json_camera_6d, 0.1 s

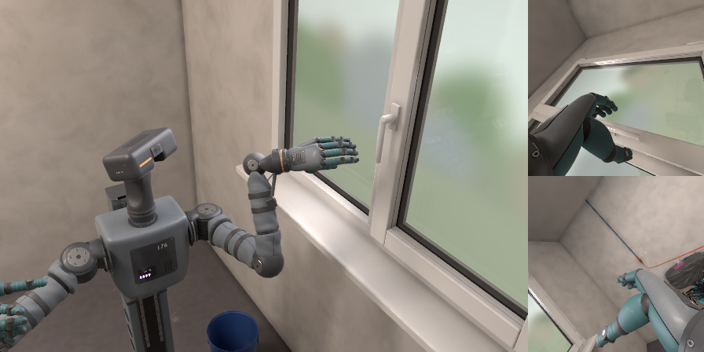R -406 211 830, 99 -9 12, 13 23 -96, 96, tips 15 -12 123, 21 106 124, 4 106 125, -13 107 122, -28 104 102. L 199 -36 1211, 90 0 43, -42 20 88, 77, tips 15 -1 124, 21 -92 126, 4 -94 125, -12 -94 122, -28 -96 106. Camera 2011, 1 -86 -51
{"right": {"position": [-0.406, 0.211, 0.830], "rotation": [-0.055, -0.970, -0.237, 0.134, 0.228, -0.964], "gripper": 0.096, "thumb": [0.015, -0.012, 0.123], "index": [0.021, 0.106, 0.124], "middle": [0.004, 0.106, 0.125], "ring": [-0.013, 0.107, 0.122], "little": [-0.028, 0.104, 0.102]}, "left": {"position": [0.199, -0.036, 1.211], "rotation": [0.089, 0.980, -0.179, -0.421, 0.200, 0.885], "gripper": 0.077, "thumb": [0.015, -0.001, 0.124], "index": [0.021, -0.092, 0.126], "middle": [0.004, -0.094, 0.125], "ring": [-0.012, -0.094, 0.122], "little": [-0.028, -0.096, 0.106]}}

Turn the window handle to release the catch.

{"right": {"position": [-0.406, 0.211, 0.830], "rotation": [-0.055, -0.970, -0.236, 0.134, 0.227, -0.965], "gripper": 0.096, "thumb": [0.015, -0.012, 0.123], "index": [0.021, 0.106, 0.124], "middle": [0.004, 0.106, 0.125], "ring": [-0.013, 0.107, 0.122], "little": [-0.028, 0.104, 0.102]}, "left": {"position": [0.227, -0.035, 1.224], "rotation": [0.051, 0.997, -0.065, -0.473, 0.081, 0.877], "gripper": 0.057, "thumb": [0.015, -0.014, 0.124], "index": [0.021, -0.081, 0.126], "middle": [0.004, -0.082, 0.125], "ring": [-0.012, -0.082, 0.122], "little": [-0.028, -0.088, 0.109]}}
